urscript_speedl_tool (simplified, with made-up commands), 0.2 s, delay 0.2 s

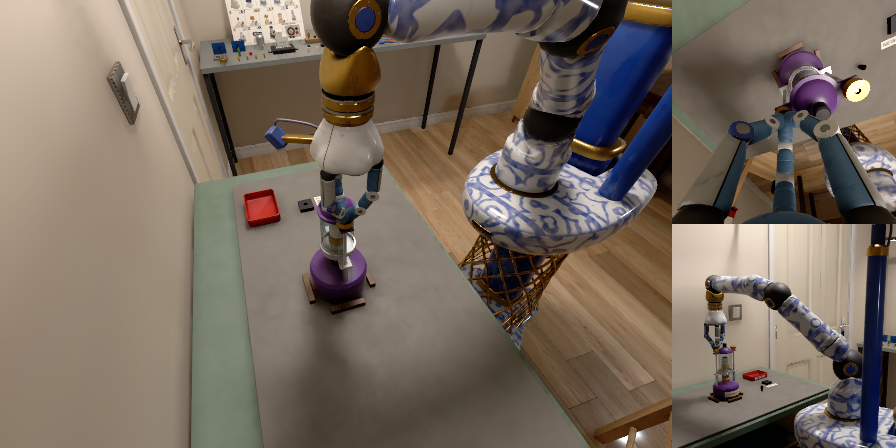R 7 320 353, -2 100 -1, 61 2 79, 0, tips 0 -6 147, 7 2 147, -4 4 147. Base. Camera 567, -2 70 71, 100 2 0

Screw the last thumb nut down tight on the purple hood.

speedl(in_tool([0.002, 0.002, -0.080, -0.01, -0.04, -0.56]), a=5)
rq_move(255)
set_thumb([0.000, 0.000, 0.000])
set_index([0.000, 0.000, 0.000])
set_middle([0.000, 0.000, 0.000])
set_base([0.000, 0.000, 0.00])
